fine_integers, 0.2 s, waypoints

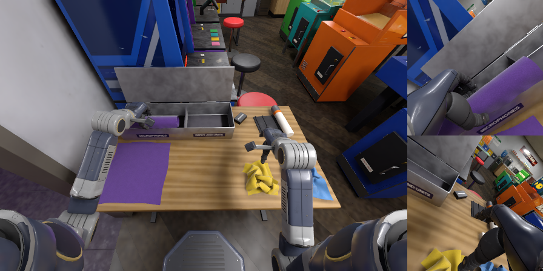R 453 -234 143, 17 -3 -98, 97 -16 18, 96, tips 15 -12 123, 21 101 126, 4 107 125, -13 107 121, -28 102 103. L 583 248 161, 30 -2 -95, -95 6 -30, 42, tips 18 -10 125, 21 -68 126, 4 -67 126, -12 -66 122, -27 -60 109. Base. Head 0 52. Camera 108 1 659, 61 0 -79, 0 -100 0
45254,-23401,14324,22862,19414,1712,9600,1503,-1223,12300,2079,10138,12558,448,10695,12513,-1293,10742,12140,-2768,10240,10280,58255,24808,16112,-19979,21217,-3280,4189,1838,-1023,12479,2084,-6761,12559,375,-6662,12597,-1225,-6572,12224,-2700,-6041,10910,0,0,0,13,9079

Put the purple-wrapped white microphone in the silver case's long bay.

45244,-23408,14319,22866,19417,1715,9600,1549,-1179,12268,2139,10604,12434,442,10674,12516,-1299,10721,12146,-2756,10238,10281,61349,25117,16257,-19963,21183,-3321,2682,1702,-4472,11763,2000,-5246,12137,430,-5608,12216,-1265,-6080,12056,-2704,-6020,10906,5,1,0,17,9078
